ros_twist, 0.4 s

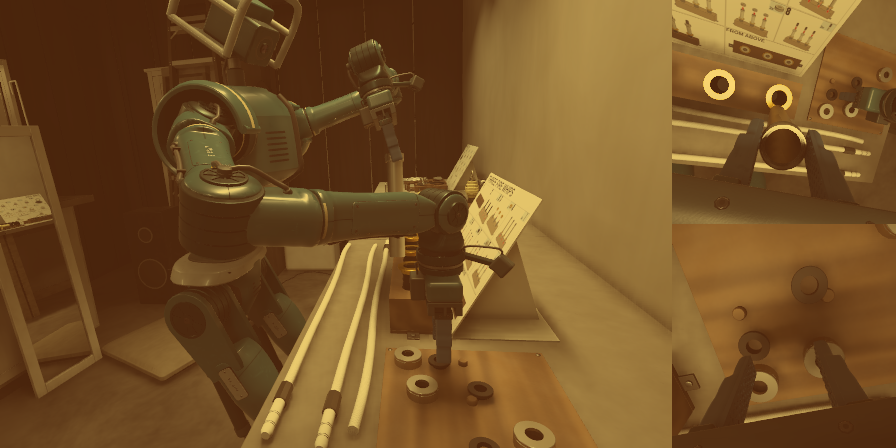R 443 -314 63, 0 1 -100, 1 -100 -1, 54. L 379 -61 334, 26 -18 -95, 0 -98 19, 38. Base. Camera 394 -874 388, -18 96 -23, 98 16 -7

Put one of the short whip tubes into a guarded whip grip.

right_twist: {linear: {x: 0.000, y: 0.000, z: 0.000}, angular: {x: 0.00, y: 0.00, z: 0.00}}
right_gripper: {position: 0.054}
left_twist: {linear: {x: 0.060, y: -0.008, z: -0.020}, angular: {x: 0.00, y: 0.00, z: 0.00}}
left_gripper: {position: 0.028}
cmd_vel: {linear: {x: 0.000, y: 0.000}, angular: {z: 0.000}}
